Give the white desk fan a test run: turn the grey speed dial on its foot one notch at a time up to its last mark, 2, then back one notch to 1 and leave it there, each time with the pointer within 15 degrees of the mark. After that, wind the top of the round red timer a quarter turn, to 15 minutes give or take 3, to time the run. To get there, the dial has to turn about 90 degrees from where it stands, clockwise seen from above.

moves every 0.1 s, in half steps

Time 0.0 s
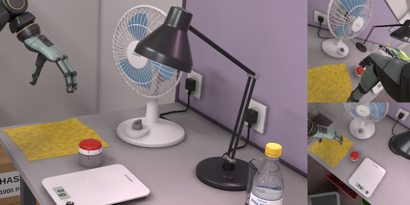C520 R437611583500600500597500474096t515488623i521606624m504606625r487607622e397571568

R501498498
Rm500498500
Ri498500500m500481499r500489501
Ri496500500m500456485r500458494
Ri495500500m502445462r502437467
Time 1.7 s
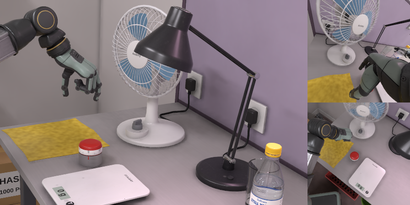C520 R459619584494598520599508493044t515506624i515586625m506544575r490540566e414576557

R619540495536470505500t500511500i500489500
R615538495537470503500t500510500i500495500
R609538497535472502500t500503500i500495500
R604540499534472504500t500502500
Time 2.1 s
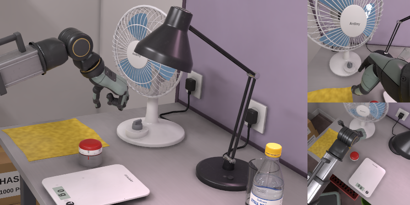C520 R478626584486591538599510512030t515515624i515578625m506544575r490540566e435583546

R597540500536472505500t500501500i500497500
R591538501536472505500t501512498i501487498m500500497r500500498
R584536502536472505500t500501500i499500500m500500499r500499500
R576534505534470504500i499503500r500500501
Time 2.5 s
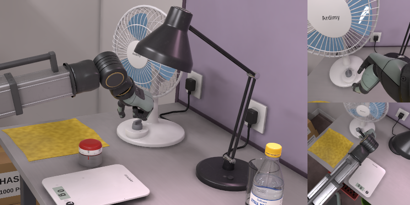C520 R493632586475581553595509531022t516521624i515572625m506544573r490540566e455593538

R566534507536470505500t499495501i499506501m500500502r500500501
R555532510536472505500m500500501
R546532512536472505500
R534528513531474505500
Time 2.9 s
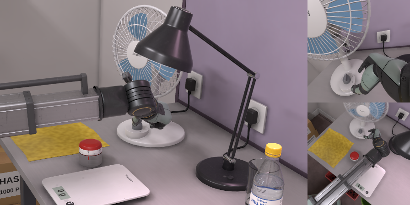C520 R502638588463568563587503549028t515517624i515576625m506544574r490540566e473605533

R523524512529476504500
R512518511523480503500
R507512508519486503500
R504506506513490502500
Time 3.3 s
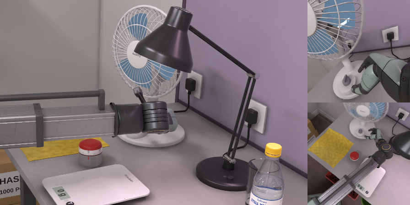C520 R504641590455559567581497558028t515517624i515576625m506544574r490540566e482614531

hold
hold
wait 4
R499496497
hold
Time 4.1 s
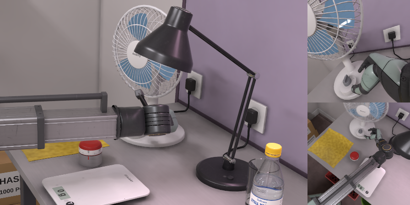C520 R504641591453557567580496560028t515517624i515576625m506544574r490540566e484616531

hold
hold
R495504506t500502500i500498500
R488508514500502500500t500506499i500495499r500500499
R481512524t500502500i500499500r500500499
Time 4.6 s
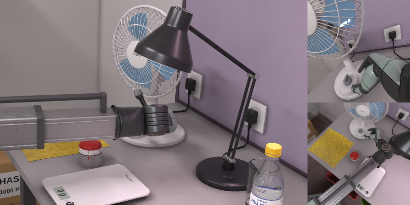C520 R503642592453557567580496560025t515519624i515575625m506544574r490540566e483616532

R477514528499504502500r501500500
R475514532i500501500r500500501
R476512535
R477508531500502500500
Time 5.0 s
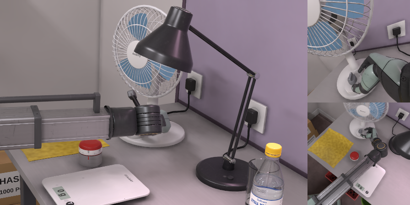C520 R500644597454557568581497558025t515519624i515575625m506544574r490540566e478618537

R483506525t500502500i500499500
R486504518t500506500i500496500
R492502512t500509500i500492500
R495500504t500510500i500490500
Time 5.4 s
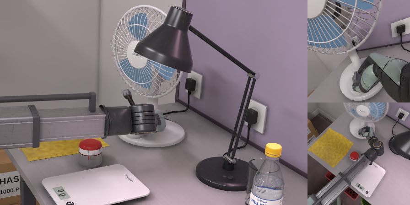C520 R497646602454557568582497558018t515524625i515571625m506544574r490540566e475619540

Rt500501500i500494500
Rt501507498i501496499m500500499r500500499
Rt502517494i502486495m500500497r500500497
Rt503527490i504477491
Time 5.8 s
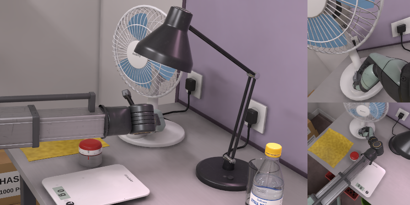C520 R496646602454557568582497558014t515527624i516567625m506544573r490540565e475620540

Rt503527490i504477491m500500497r500500497
Rt503528490i504476491m500500497r500500497
Rm500500497r500500497
Rm500500497r500500497
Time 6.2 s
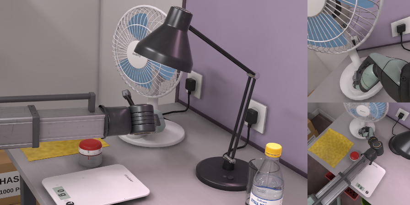C520 R496646601454557568582497558012t516528624i518566625m506544568r490540560e475620540

Rm500500497r500501497
hold
Rm500500497r500501497
R498496499501510498500
R498496499501520498500
R495496497501534498500i501476491m500501498r500501499
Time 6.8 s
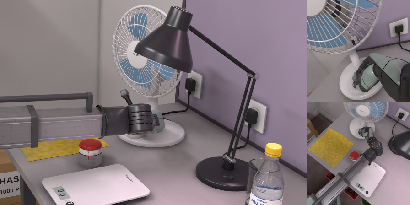C520 R496646601456558569583497555012t516528624i518566625m506544564r490542557e473620540

R495496497501542498500
R493496496501548498500
R495496497500548500500t504527491r500501500
R495498497500550500500
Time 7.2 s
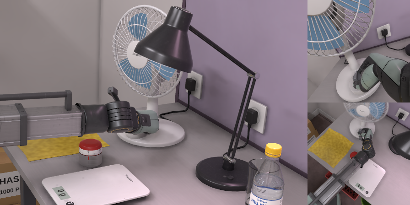C520 R496646601477558578595497530013t515528624i516566625m506545563r490543556e459619541

R494498499500550500500
R492498498501550498500
R494498499501550498500
R494498499501550498500
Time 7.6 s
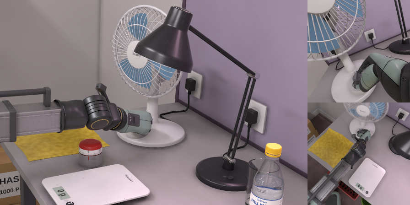C520 R496646601498558582600497505013t516527624i516566625m506545563r490543556e446619545

R493498501500548500500
R493498501500548500500
R493498501500548500500
R495498502501542498500
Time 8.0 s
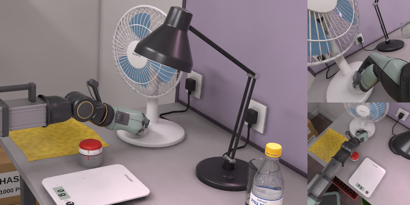C520 R495646601524558578596497472013t516528624i516566625m506545563r490543556e435619553

R497498501501532498500
R500498500501520498500
hold
hold
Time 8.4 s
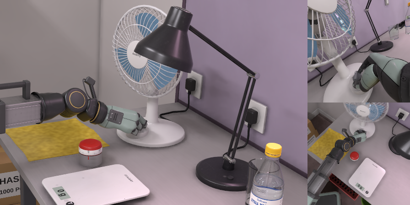C520 R495646602536557574591496458013t515528624i516566625m506545563r490543556e431620558

hold
hold
R501498498499502502500
R500498500499510502500
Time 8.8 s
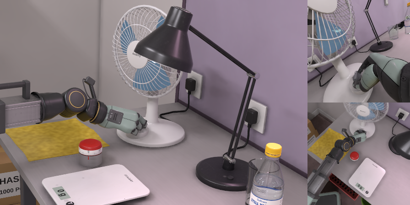C520 R495646602536557574591496458013t515528624i516566625m506545563r490543556e431620558

R500498500499520502500
R497498501500532500500
R496498503500542500500
R496498503500548500500
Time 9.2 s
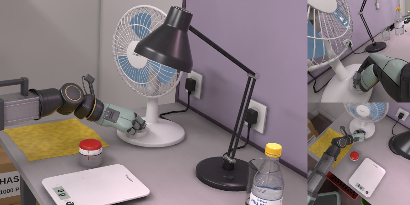C520 R495646602547558567583497444013t515528624i516567625m506545563r490543556e428619565

R495498504500550500500
R495498504498550499500
R495498504498550499500
R497498505500550500500
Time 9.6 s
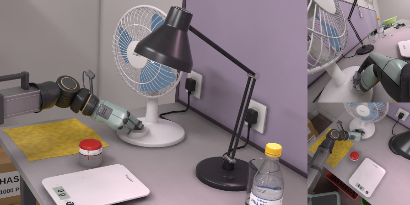C520 R494646602565558550563496423013t515528624i516567625m506545563r490543556e426619578

R498498504500550500500
R498498504500550500500
R498498504500550500500
R500498504500550500500
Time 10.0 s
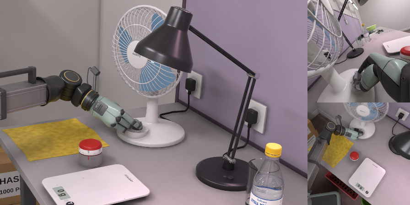C520 R494646602577557530538497408013t515528624i516567625m506545563r490543556e427620592

R500498504499550502500
R500498504497542501500
R501498503497532501500
R500498500500520500500
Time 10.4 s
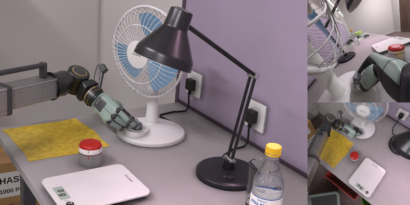C520 R494646603582557509514496401013t515528624i516567625m506545563r490543556e432620605

R501498498
hold
hold
hold
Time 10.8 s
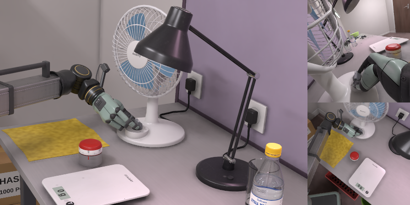C520 R494646603582557506509497400013t515528624i516567625m506545563r490543556e433620607

hold
hold
R502498496499490502500
R501498494499480502500
